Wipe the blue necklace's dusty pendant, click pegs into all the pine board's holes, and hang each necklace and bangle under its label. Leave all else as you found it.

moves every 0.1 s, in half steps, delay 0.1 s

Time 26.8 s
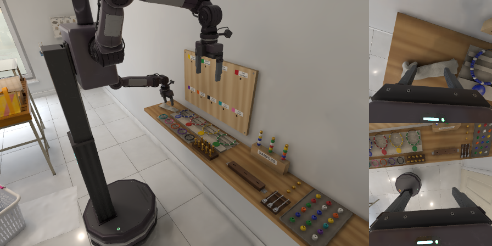C531 R518572456500600500556500417110e445494431 L461690638514598515574500432070e378619582

L496536500500498500500
L497520501
hold
hold
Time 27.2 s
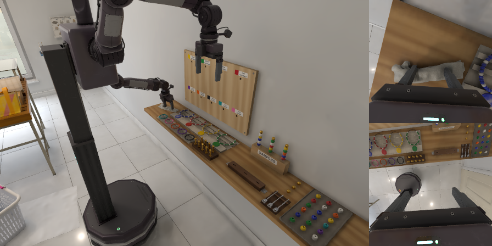C531 R518572456500600500556500417110e445494431 L460698637513598516576500435070e380618582

L496500500498500499490
L497500501498500499490
L497500501500500500490
hold
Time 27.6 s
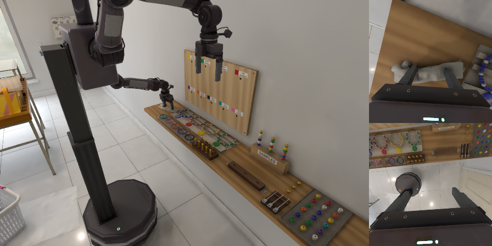C531 R518572456500600500556500417110e445494431 L460698637514598515576500435070e380618582

hold
L498498499500500500490
L498498499500500500490
L497500501501500498490
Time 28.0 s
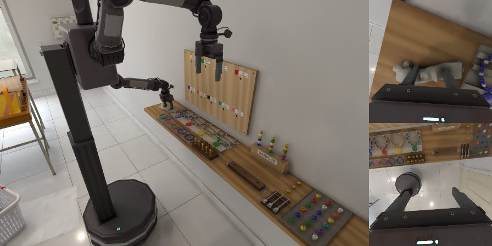C531 R518572456500600500556500417110e445494431 L460698637513598516576500435060e380618582

hold
L497498501498500499490
L497500501498500499490
L498500499500500500490
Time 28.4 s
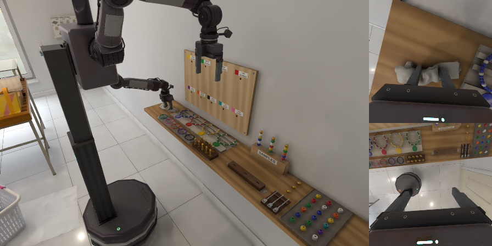C531 R518572456500600500556500417110e445494431 L460698637514598516576500435046e380618582

L498500499500500500490
L497498501500500500490
L497498501500500500490
L497500501500500500490
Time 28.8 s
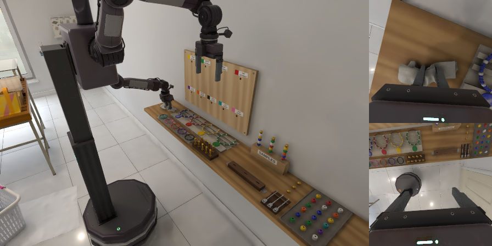C531 R518572456500600500556500417110e445494431 L460698637514598516576500435026e380618582

L497500501500500500490
L497500501500500500492
L497500501500500500495
hold
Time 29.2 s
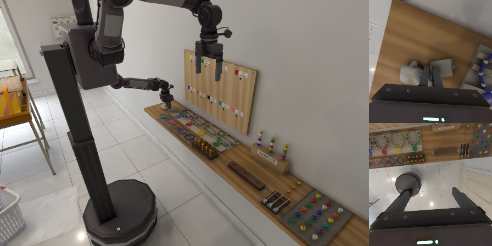C531 R518572456500600500556500417110e445494431 L460698637513598516576500435008e380618582

hold
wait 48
L497472501
L498442499
L503416492495500504500
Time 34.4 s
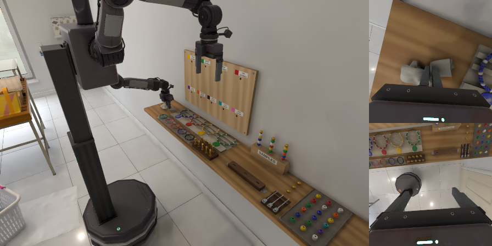C531 R518572456500600500556500417110e445494431 L460696637513598516576500435007e379618581

R496498500 L511408479490502508500
L528432447486510510500
L543468416485516512500
L549490401488518512500
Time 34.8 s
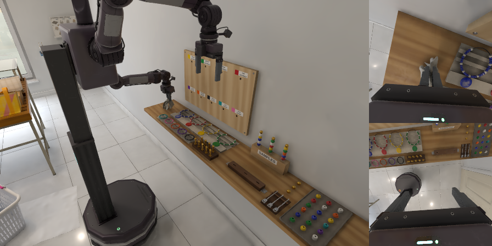C531 R517572456500600500556500417110e445494431 L464679631509599509574500433007e380618581

L550496397490520508500
L545502396491520506500
L539510402494520506500
L527536430498516503500
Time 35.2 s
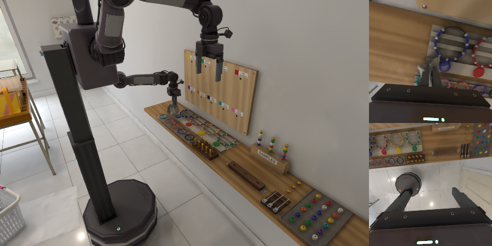C531 R518572456500600500556500417110e445494431 L475678608502600501563499423007e389615576

L514564459500508500500
L504564482500504500500
L499548494
L497524501
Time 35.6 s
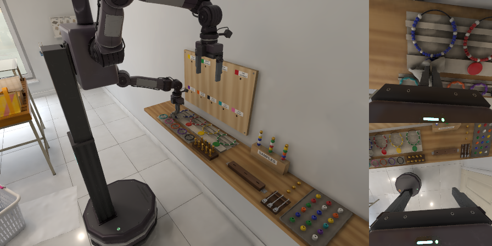C531 R518572456500600500556500417110e445494431 L479690597499600500557500418007e395612574

hold
hold
hold
hold
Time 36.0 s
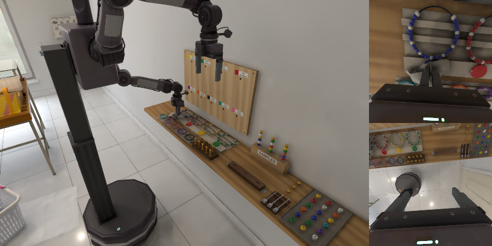C531 R518572456500600500556500417110e445494431 L479693597500600500557500418007e396611574

hold
L494498501
L493498503
hold
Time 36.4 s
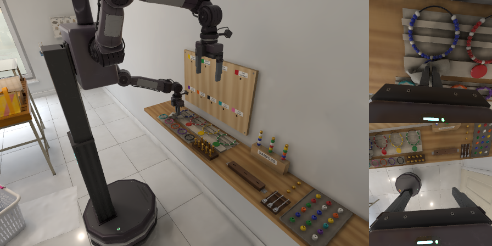C531 R518572456500600500556500417110e445494431 L479693597500600500557500418007e395611574

hold
hold
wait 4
L498502499
L498506499
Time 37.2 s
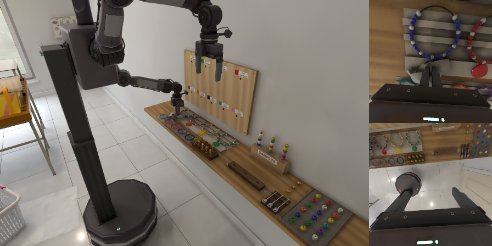C531 R518572456500600500556500417110e445494431 L479693597500600500557500418007e395611574

hold
L496500502
L488500512
L484502518
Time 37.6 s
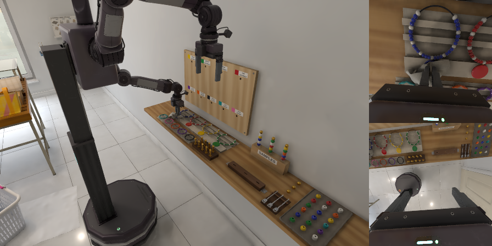C531 R518572456500600500556500417110e445494431 L479693598500600500557500418007e396611574

L505502496
L524500473e530478505
L508500495
L484502530
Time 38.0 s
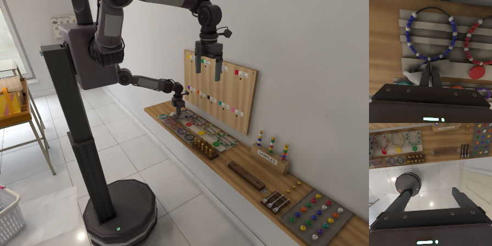C531 R518572456500600500556500417110e445494431 L481693596500600500557500418007e397609575

L494502510
L512502477
L498500492
L474500519
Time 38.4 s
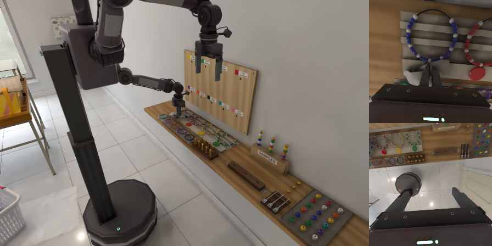C531 R517572456500600500556500417110e445494431 L482693597500600500557500418007e398609576

L483502501
L503502469
L490502486
L471502517
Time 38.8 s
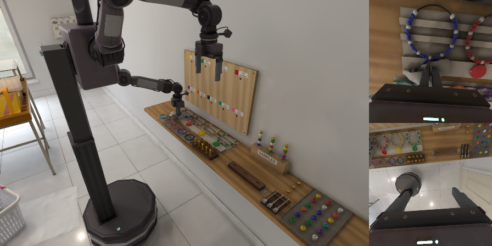C531 R517572456500600500556500417110e445494431 L480693595500600500557500418007e396611575

L486502503
L510502476
L500502496
L483502527
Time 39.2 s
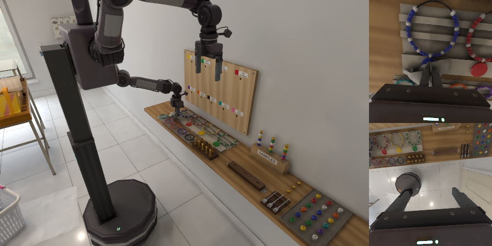C531 R517572456500600500556500417110e445494431 L479693595500600500557500418007e394612574

L498502511
L520502479
L514502485
L493502507
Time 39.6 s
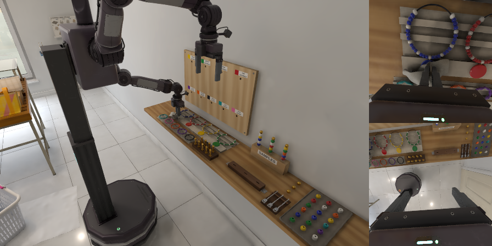C531 R517572456500600500556500417110e445494431 L480693595500600500557500418007e396611575

L486502515
hold
hold
hold
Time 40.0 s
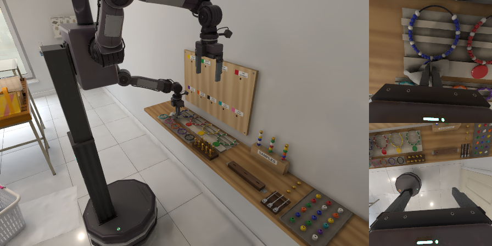C531 R518572456500600500556500417110e445494431 L479693597500600500557500418007e396611575

L497472501
L495444504
L485430524501496498500
L474430550502490497500
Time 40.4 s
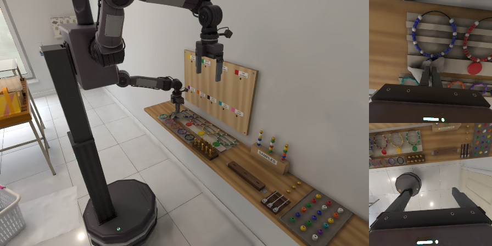C531 R518572456500600500556500417110e445494431 L479686598500600500557500418007e393612575

L462456577505484496500
L453486598505480496500
L449498605509480494500
L450502603511482493500
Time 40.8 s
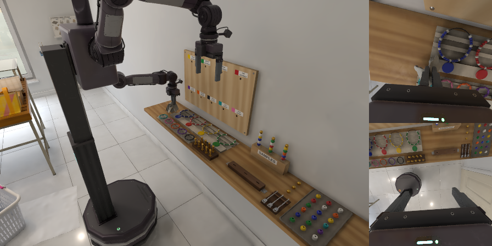C531 R517572456500600500556500417110e445494431 L471678617503600504568501426007e386616579

L450518596512484491500
L456534583512486488500
L468556551510490487500
L486570519507496488500
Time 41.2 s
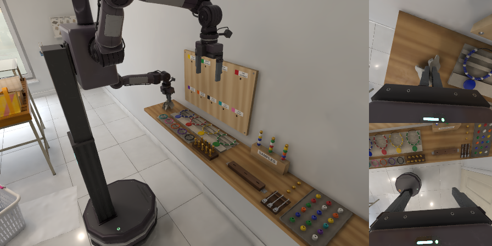C531 R518572456500600500556500417110e445494431 L461684636510599513576501435007e379618583

L493566503504500493500
L498548499
L498524499
hold
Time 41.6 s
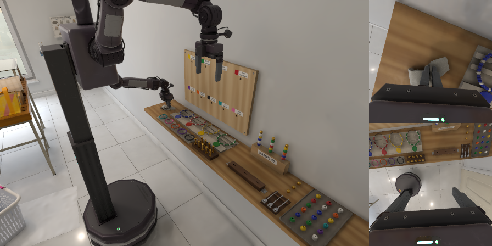C531 R518572456500600500556500417110e445494431 L460697637514598516576500435007e378618583

hold
hold
hold
hold
L498500499
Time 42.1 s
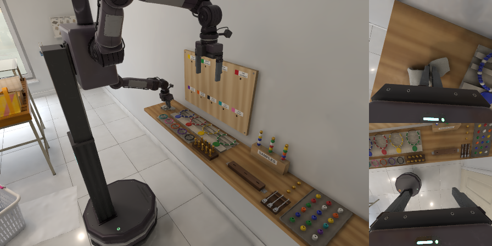C531 R518572456500600500556500417110e445494431 L460697637514598516576500435007e378618583

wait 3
L497500501500500500540
L497500501500500500540
L497500501500500500540
L497500501500500500536
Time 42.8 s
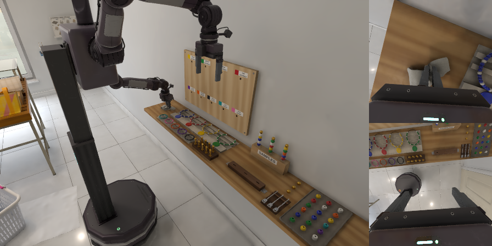C531 R518572456500600500556500417110e445494431 L460697637514598516576500435014e378618583

hold
hold
hold
hold
L497484501
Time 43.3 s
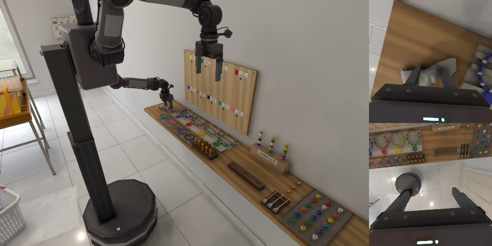C531 R518572456500600500556500417110e445494431 L460697637513598516576500435050e378618583

L496456500
L495436485499502502471
L495428459496506502500
L489440430494510506500
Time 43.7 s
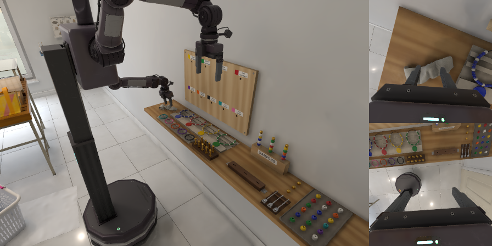C531 R518572456500600500556500417110e445494431 L460689636513598516576500435050e375619582

L484466403492514509500
L481488390490518513500
L481494387490520513500
L481492390489518510500
